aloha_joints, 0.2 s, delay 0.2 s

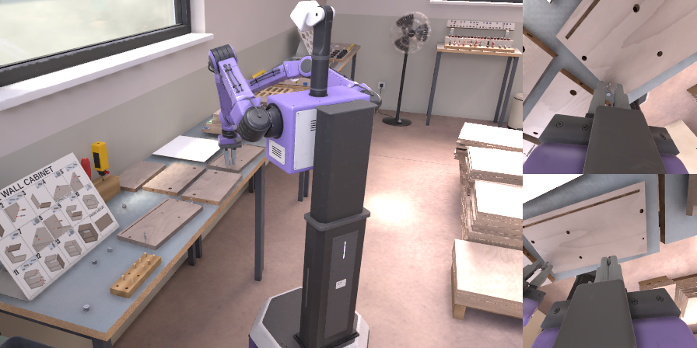R joints 118 -14 28 58 -1 -73 22, 585 8 920, 0 0 -100, 55 -83 0, 5. L joints 134 3 17 109 -21 -34 32, 462 155 848, 1 0 -100, -22 -97 0, 19. Torso joints 740. Base. Camera -1250 957 1663, 79 -44 -42, -48 -87 1
[2.331, 0.049, 0.291, 1.898, -0.369, -0.595, 0.558, 0.20, 2.054, -0.245, 0.489, 1.013, -0.016, -1.273, 0.391, 0.05, 0.740, 0.000, 0.000, 0.000]

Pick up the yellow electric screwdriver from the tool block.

[2.395, 0.075, 0.303, 1.921, -0.341, -0.651, 0.560, 0.20, 2.013, -0.213, 0.475, 0.987, -0.040, -1.267, 0.321, 0.00, 0.740, 0.000, 0.000, 0.000]
